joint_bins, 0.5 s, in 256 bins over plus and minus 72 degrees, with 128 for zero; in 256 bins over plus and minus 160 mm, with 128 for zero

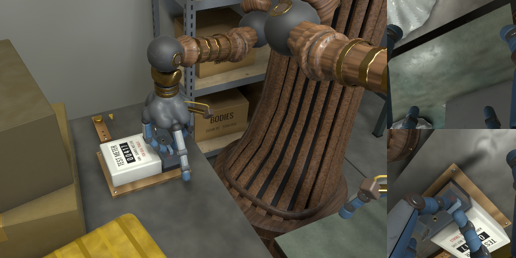R joints -62 26 54 93 -22 -108 25, 617 -23 80, -1 -1 -100, 93 -36 0, 13, tips 0 -16 177, 118 0 176, 0 16 177, -118 0 176. L joints -11 61 72 91 -60 -106 19, 645 574 264, 0 0 -100, 0 -100 0, 195, tips 0 110 179, 110 0 179, 0 -110 179, -110 0 179. Torso joints 438. Camera 1132 573 793, -55 -54 -64, -71 71 1

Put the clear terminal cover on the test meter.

128 128 128 128 128 128 128 21 128 131 126 139 128 119 128 122 125 116 128 119 128 128 128 128 128 128 128 255 128 128 128 128 128 128 128 128 128 128 128 128 128
